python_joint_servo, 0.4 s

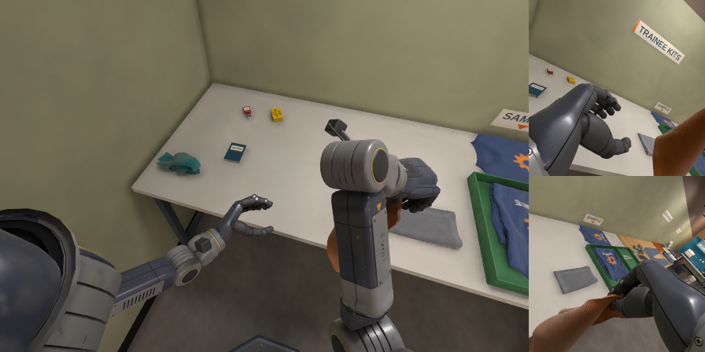R joints -39 33 4 107 -62 -115 46, 459 -136 442, 15 -19 -97, 60 -76 25, 0, tips 11 39 125, 22 51 126, 5 53 126, -12 47 122, -28 49 109. L joints -74 -41 36 91 29 27 67, 423 119 272, 41 -87 -26, -90 -35 -25, 49, tips 14 -15 124, 21 -79 126, 4 -79 125, -13 -79 122, -27 -82 109. Torso joints 819. Base. Head 18 52. Camera 104 25 873, 58 19 -79, 31 -95 0
right.servo_j([-0.678, 0.569, 0.071, 1.860, -1.090, -2.010, 0.808])
right.gripper.move(0.000)
right.move_thumb(0.011, 0.039, 0.125)
right.move_index(0.022, 0.051, 0.126)
right.move_middle(0.005, 0.053, 0.126)
right.move_ring(-0.012, 0.047, 0.122)
right.move_little(-0.028, 0.049, 0.109)
left.servo_j([-1.284, -0.712, 0.630, 1.593, 0.506, 0.477, 1.167])
left.gripper.move(0.049)
left.move_thumb(0.014, -0.015, 0.124)
left.move_index(0.021, -0.079, 0.126)
left.move_middle(0.004, -0.079, 0.125)
left.move_ring(-0.013, -0.079, 0.122)
left.move_little(-0.027, -0.082, 0.109)
torso.move(0.819)
base.move(0.000, 0.000, 0.000)
head.move(0.315, 0.909)

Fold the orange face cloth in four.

right.servo_j([-0.702, 0.588, 0.111, 1.838, -1.104, -2.002, 0.813])
right.move_thumb(0.019, 0.073, 0.110)
right.move_index(0.019, 0.033, 0.118)
right.move_middle(0.005, 0.044, 0.121)
right.move_ring(-0.012, 0.046, 0.122)
right.move_little(-0.027, 0.049, 0.109)
left.servo_j([-1.241, -0.684, 0.591, 1.604, 0.510, 0.465, 1.137])
left.move_thumb(0.015, -0.015, 0.124)
left.move_index(0.021, -0.078, 0.126)
left.move_middle(0.004, -0.078, 0.125)
